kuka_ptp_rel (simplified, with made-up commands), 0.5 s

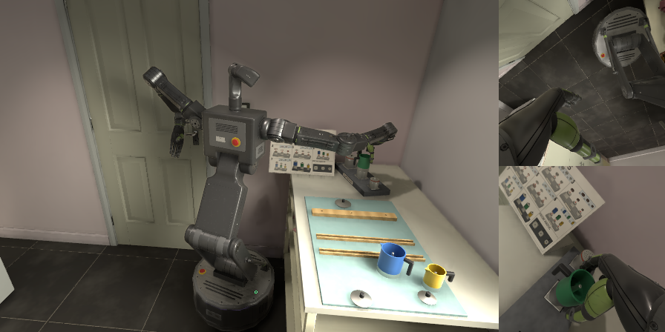R joints 52 76 -35 47 108 -88 -77, 416 -621 148, 1 0 -100, 72 69 1, 81, tips 15 -1 125, 24 95 125, 6 95 126, -10 40 66, -21 39 60. L joints 16 133 -61 138 116 -70 31, 25 379 162, -88 -37 -30, -21 -25 94, 96, tips 15 12 123, 21 -106 124, 4 -106 125, -13 -107 122, -28 -104 102. Torso joints 457. Base. Camera -1232 -643 785, 83 37 -42, 42 -91 2

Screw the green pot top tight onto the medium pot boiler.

R: PTP_REL {A1 0.08, A2 -0.06, A3 -0.02, A4 -0.23, A5 -0.06, A6 -0.07, A7 -0.17}
R: GRIP(61.6)
R: SET_thumb({thumb_x 0.0, thumb_y 11.9, thumb_z 0.2})
R: SET_index({index_x 0.0, index_y -8.8, index_z 0.0})
R: SET_middle({middle_x 0.0, middle_y -10.4, middle_z 0.1})
